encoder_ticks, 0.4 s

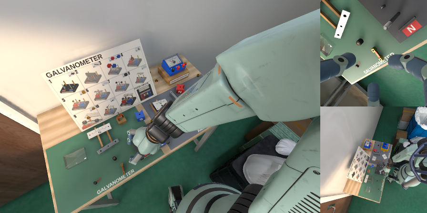R joints -36 7 145 73 22 108, 202 285 121, -4 49 -87, -79 -55 -27, 48, tips 0 -35 146, 26 15 146, -26 15 146. Torso joints 291. Base. Camera 40 205 678, 53 -3 -85, -7 -100 0
1636,2123,3701,2880,2293,3280,48,0,-35,146,26,15,146,-26,15,146,291,0,0,2048

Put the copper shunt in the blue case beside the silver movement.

1481,2271,3645,3070,2241,3719,54,0,-35,146,30,18,146,-31,17,146,291,0,0,2048
